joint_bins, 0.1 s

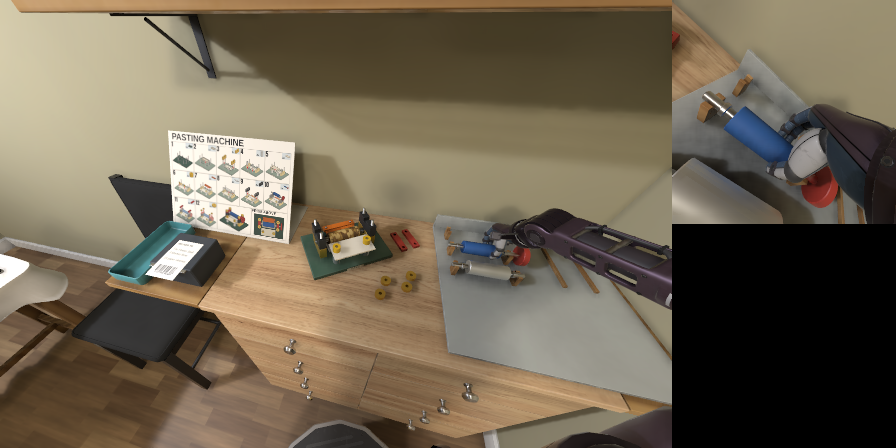R joints 83 85 -99 89 64 -42 41, 470 -509 44, 0 -1 -100, 92 -39 1, 31, tips 12 16 105, 20 60 105, 5 60 105, -9 36 47, -18 36 43. Torso joints 698. Base. Camera 132 -17 525, 72 -12 -68, -16 -99 0

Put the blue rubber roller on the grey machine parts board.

128 128 128 128 128 128 128 118 128 126 128 128 130 128 128 130 128 128 128 128 128 128 128 128 128 128 128
